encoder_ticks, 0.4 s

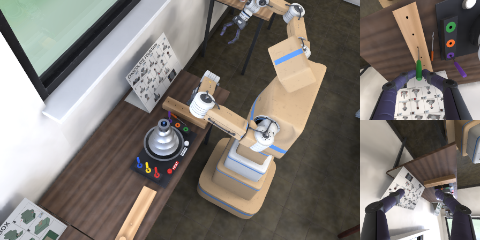R joints 97 71 -80 91 -73 26 -32, 446 -371 306, 32 56 -77, -87 50 0, 65, tips 0 -41 146, 0 41 147. L joints 104 7 -109 97 -66 -9 75, 448 71 185, 33 -9 -94, 26 97 0, 9, tips 0 11 146, 0 -14 147. Torso joints 542. Base. Camera 104 993 1647, 20 -46 -87, -88 -48 5
3150,2860,1138,3080,1219,2349,1679,65,0,-41,146,0,41,147,3232,2126,807,3148,1301,1950,2896,9,0,11,146,0,-14,147,542,0,0,2048

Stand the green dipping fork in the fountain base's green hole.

3151,2859,1138,3080,1218,2348,1679,66,0,-42,146,0,41,147,3272,2240,828,3301,1231,1944,3032,0,0,6,144,0,-7,144,542,0,0,2048
